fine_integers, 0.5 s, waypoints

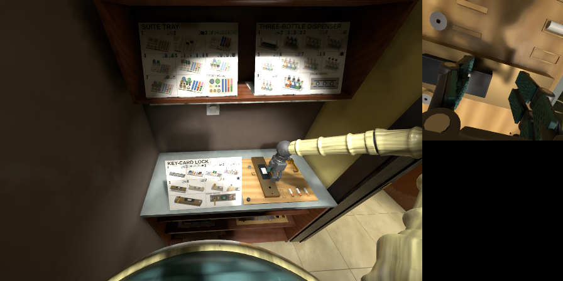R 662 -428 85, 0 0 -100, -100 -1 0, 64. Base. Camera 135 -5 844, 76 -3 -65, -5 -100 0
66233,-42783,8505,-22317,22070,-36,6447,0,0,0

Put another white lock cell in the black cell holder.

57286,-51126,6898,-22352,22117,-4,6445,-6,0,-1
